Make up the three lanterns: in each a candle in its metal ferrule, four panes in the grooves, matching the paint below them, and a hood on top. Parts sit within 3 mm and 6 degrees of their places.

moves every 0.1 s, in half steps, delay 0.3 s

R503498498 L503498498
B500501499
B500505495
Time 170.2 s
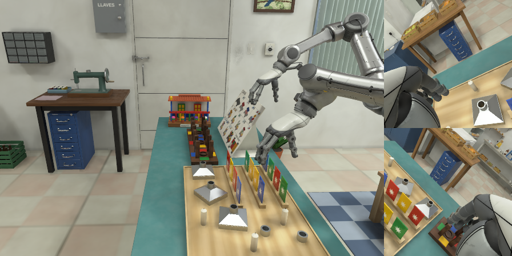C521 R588585559500600500405500470104t509490633i525612635m507613635r489613631e690505589 L569598444500600500596500530103t509510633i525388635m506387635r489387631e640540376

B500511490
B501516485
B501522481
B501527476
B502532471
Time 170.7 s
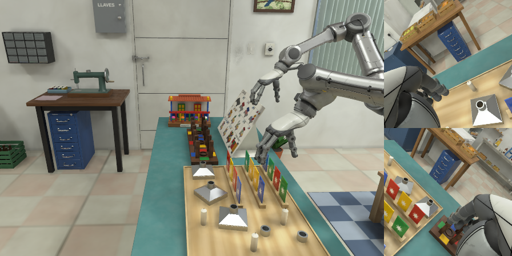C521 R590586559500600500404500472104t509490633i525612635m507613635r489613631e692505588 L570598445500600500596500528103t509510633i525388635m506387635r489387631e639540376

B502536467
B503541463
B503546459
R503496498 B504551454
B504554450
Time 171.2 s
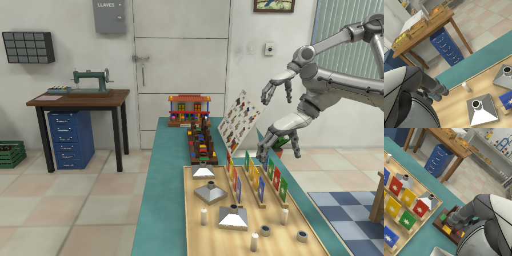C521 R603586557500600500402500482104t509490633i525612635m507613635r489613631e706505577 L572598445500600500598500518103t509510633i525388635m506387635r489387631e634540370

B504558447
B504562444
B505565442
B506567439
B506570437
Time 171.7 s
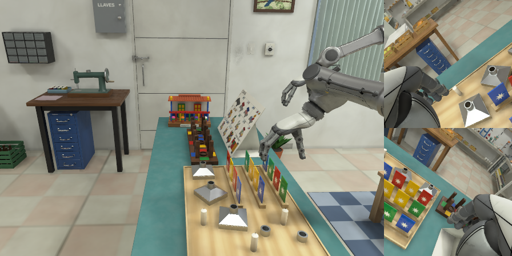C521 R626585551500600500400500500104t509490633i525612635m507613635r489613631e730505553 L575598446500600500600500500103t509510633i525388635m506387635r489387631e623540362

B506572434
B506574432
B507575431
B507577430
B507577430
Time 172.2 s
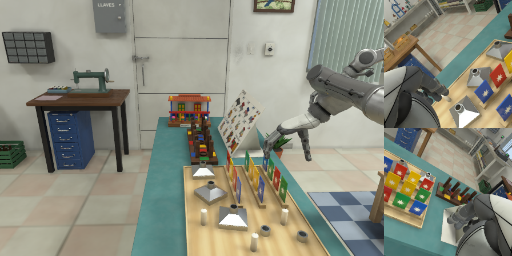C521 R653585537500600500403500522104t509490633i525612635m507613635r489613631e754505516 L579598446500600500597500477103t509510633i525388635m506387635r489387631e608540353

B507577430
B507577430
B507577430
B507576431
B507574433
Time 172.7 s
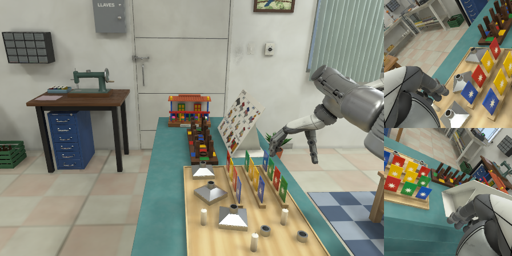C521 R678585514500600500411500546104t509490633i525612635m507613635r489613631e771505469 L584598445500600500589500454103t509510633i525388635m506387635r489387631e588540349

B506573434
B506572435
B506569437
B506565440
B505562443
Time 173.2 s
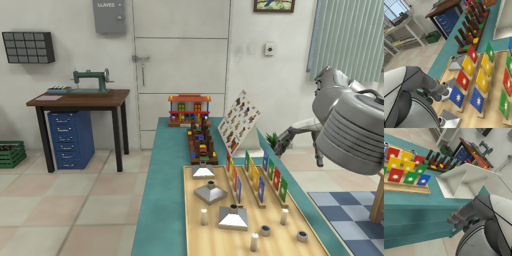C521 R697585487500600500426500567104t509490633i525612635m507613635r489613631e775505420 L589598444500600500574500433103t509510633i525388635m506387635r489387631e568540349

B504560446
B504556449
B504552453
B503548457
B503543461
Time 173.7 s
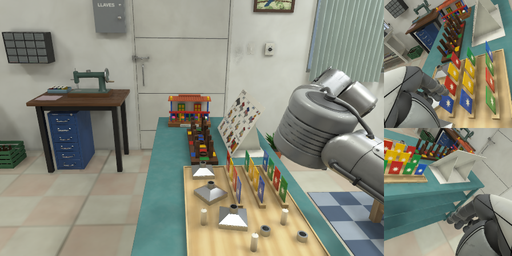C521 R707585461500600500441500581104t509490633i525612635m507613635r489613631e769505378 L592598441500600500559500419103t509510633i525388635m506387635r489387631e552540353

B502538465
B502534469
B501529474
B501524478
B501518483
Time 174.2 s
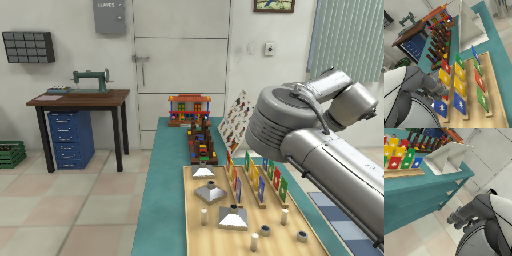C521 R710585442500600500454500589104t509490633i525612635m507613635r489613631e759505349 L594598439500600500546500411103t509510633i525388635m506387635r489387631e541540358

B501513488
B500507494
B500503498
B500503499
B501506497
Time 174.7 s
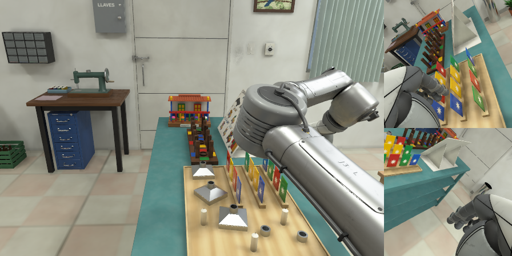C521 R711585433500600500460500591104t509490633i525612635m507613635r489613631e753505336 L594598438500600500540500409103t509510633i525388635m506387635r489387631e536540361

B501510495
B502515493
B502519491
B502523489
B503526488
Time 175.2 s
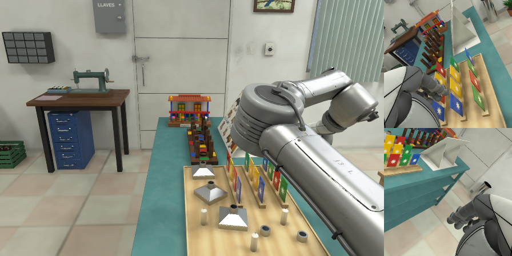C521 R710585432500600500461500592104t509490633i525612635m507613635r489613631e751505334 L593598438500600500539500408103t509510633i525388635m506387635r489387631e534540361

B503530486
B504533484
B504537482
B505540480
B505544479
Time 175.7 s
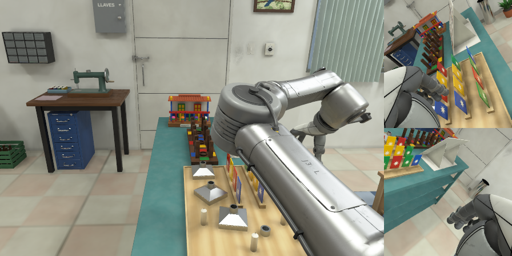C521 R703585424500600500465500594104t509490633i525612635m507613635r489613631e741505325 L587598436500600500535500406103t509510633i525388635m506387635r489387631e525540362

B505547478
B506550476
B507553474
B507556473
B507559472
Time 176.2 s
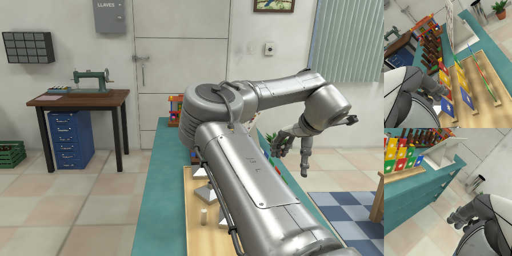C521 R692585413500600500472500596104t509490633i525612635m507613635r489613631e723505312 L577598433500600500528500404103t509510633i525388635m506387635r489387631e510540363

B507562471
B508564469
B508566468
B509568467
B509570467
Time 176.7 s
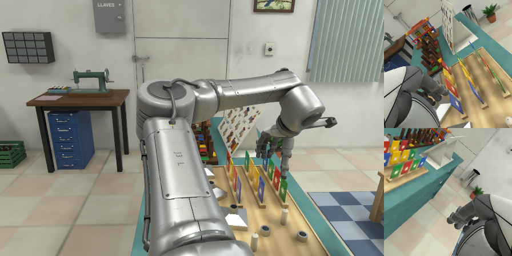C521 R676585398500600500482500598104t509490633i525612635m507613635r489613631e697505295 L564598430500600500518500402103t509510633i525388635m506387635r489387631e490540368

B509572466
B509573465
B510575464
B510575463
B510577463
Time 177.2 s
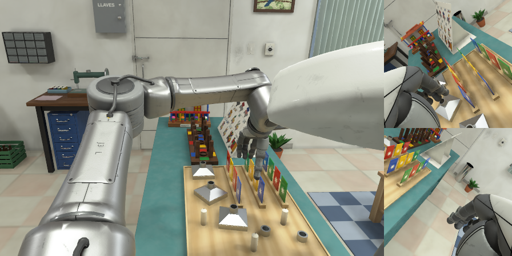C521 R654585384500600500494500600104t509490633i525612635m507613635r489613631e663505279 L547598429500600500506500400103t509510633i525388635m506387635r489387631e467540376

B510578463
B510578463
B511578462
B511578462
B510579462
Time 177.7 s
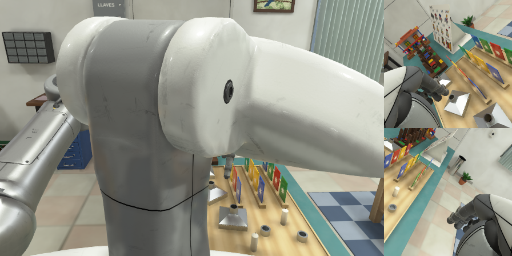C521 R629585371500600500507500600104t509490633i525612635m507613635r489613631e624505266 L528598430500600500493500400103t509510633i525388635m506387635r489387631e442540388

B510579462
B510578463
B510577463
B510576463
B510576463
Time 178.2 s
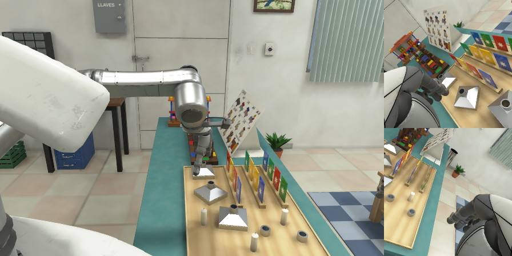C521 R601585361500600500521500598104t509490633i525612635m507613635r489613631e581505258 L510598433500600500479500402103t509510633i525388635m506387635r489387631e419540404

B510574465
B509573466
B509571466
B509570466
B509568467
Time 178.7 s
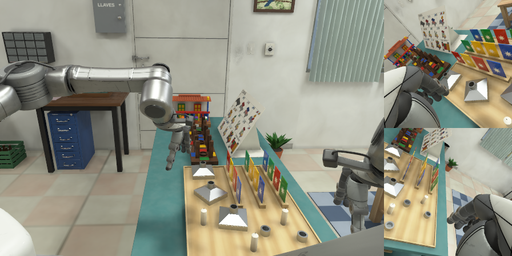C521 R573585355500600500534500594104t509490633i525612635m507613635r489613631e540505255 L492598439500600500466500406103t509510633i525388635m506387635r489387631e398540422

B508565469
B508563470
B507561471
B507558472
B507555473
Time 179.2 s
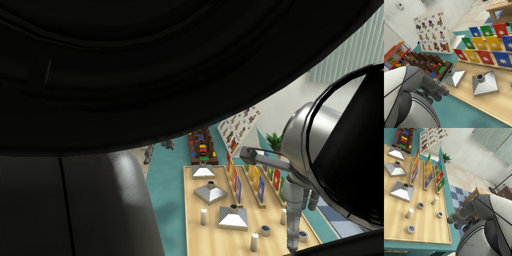C521 R548585353500600500545500589104t509490633i525612635m507613635r489613631e502505258 L477598446500600500455500411103t509510633i525388635m506387635r489387631e382540441

B507552475
B506549477
B505546478
B504543479
B504540481
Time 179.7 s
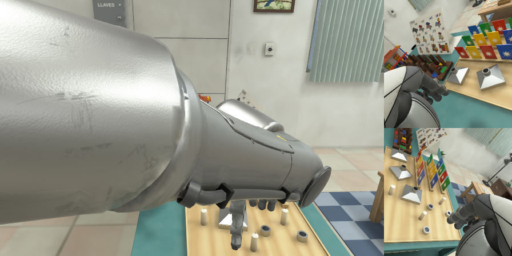C521 R527585354500600500553500585104t509490633i525612635m507613635r489613631e472505264 L466598454500600500447500415103t509510633i525388635m506387635r489387631e370540458

B504536483
B504532484
B503528486
B503525488
B502521490
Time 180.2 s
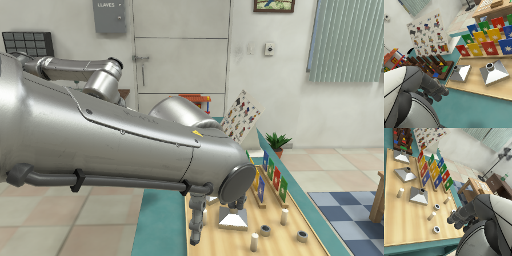C521 R512585356500600500559500581104t509490633i525612635m507613635r489613631e449505270 L458598459500600500441500419103t509510633i525388635m506387635r489387631e362540471

B502517492
B501513494
B501510495
B501506497
hold
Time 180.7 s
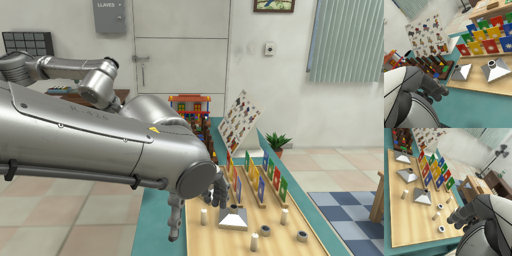C521 R504585357500600500562500578104t509490633i525612635m507613635r489613631e437505274 L454598463500600500438500422103t509510633i525388635m506387635r489387631e359540478

B503503499
B507507496
B511512493
B515517491
B519522489
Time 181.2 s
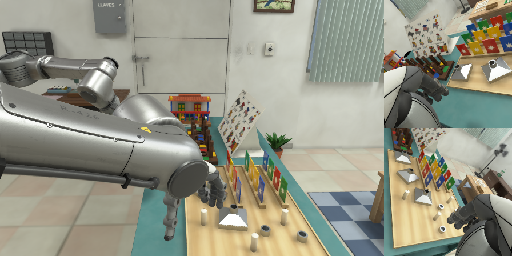C521 R503585358500600500563500578104t509490633i525612635m507613635r489613631e434505276 L454598463500600500437500422103t509510633i525388635m506387635r489387631e358540481

B523526487
B527530485
B531533482
B534537480
B537540479
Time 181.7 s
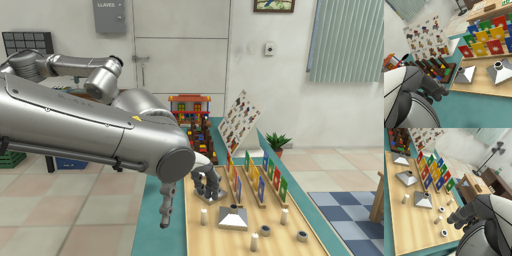C521 R500585366500600500566500575104t509490633i525612635m507613635r489613631e430505285 L456598473500600500434500425103t509510633i525388635m506387635r489387631e360540493

B540544477
B542546475
L497498499 B545549474
B547550474
B549553472
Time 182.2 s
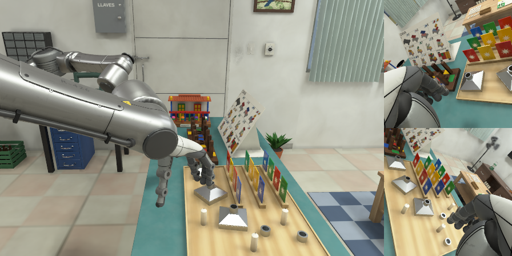C521 R497585381500600500572500570104t509490633i525612635m507613635r489613631e421505305 L461598491500600500428500430103t509510633i525388635m506387635r489387631e367540517

B550554471
B551555471
B552556471
B552556470
B552556470
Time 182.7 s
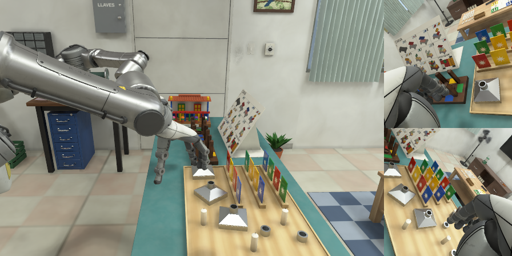C521 R495585401500600500578500562104t509490633i525612635m507613635r489613631e412505333 L470598515500600500422500438103t509510633i525388635m506387635r489387631e379540549

B552556470
B551555470
B550554471
B549552472
B547551473
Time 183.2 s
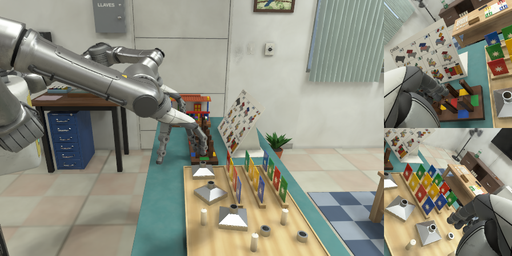C521 R495585423500600500585500553104t509490633i525612635m507613635r489613631e405505364 L483598539500600500415500447103t509510633i525388635m506387635r489387631e396540583

B545548475
B542546476
B540543477
B537540479
B533536481
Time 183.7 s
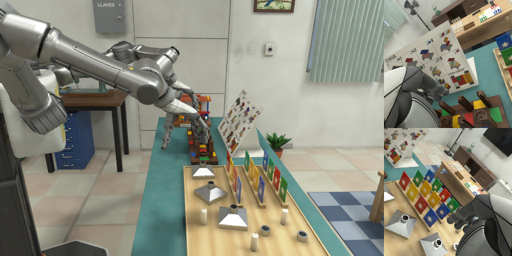C521 R497585443500600500589500545104t509490633i525612635m507613635r489613631e401505393 L496598559500600500411500455103t509510633i525388635m506387635r489387631e414540612

B529533483
B526529484
B523525487
B519521489
B515517491
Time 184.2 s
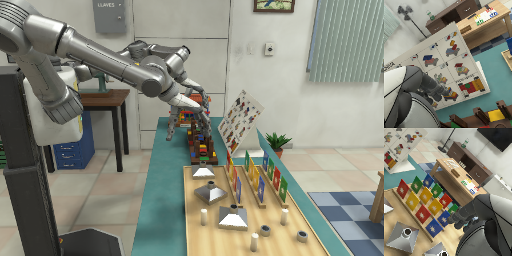C521 R499585457500600500592500538104t509490633i525612635m507613635r489613631e400505416 L507598573500600500408500462103t509510633i525388635m506387635r489387631e430540632

B511512493
B507507496
hold
hold
hold
